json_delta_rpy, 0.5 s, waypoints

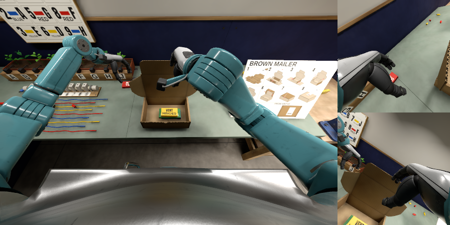R 425 -19 306, 40 23 -89, 91 1 41, 62, tips 15 8 125, 21 86 126, 4 85 126. L 589 234 165, -13 -26 -96, -94 33 4, 72, tips 15 -3 124, 21 -90 125, 4 -90 125. Base. Head 0 57. Camera 94 0 565, 54 0 -84, 0 -100 0

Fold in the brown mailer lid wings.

{"right": {"position": {"x": 67.5, "y": 0.6, "z": 26.7}, "rotation": {"roll": 0.3, "pitch": -0.7, "yaw": 0.0}, "grip": 0.66, "thumb": {"thumb_x": 0.0, "thumb_y": 0.4, "thumb_z": 0.0}, "index": {"index_x": -0.1, "index_y": 0.0, "index_z": -0.1}, "middle": {"middle_x": -0.9, "middle_y": 0.3, "middle_z": 0.0}}, "left": {"position": {"x": -0.2, "y": -0.1, "z": -0.1}, "thumb": {"thumb_x": 0.0, "thumb_y": -0.7, "thumb_z": 0.0}, "index": {"index_x": -0.1, "index_y": 0.5, "index_z": -0.1}, "middle": {"middle_x": 0.1, "middle_y": 0.6, "middle_z": 0.0}}, "head": {"pan": 0.6, "tilt": -0.1}}
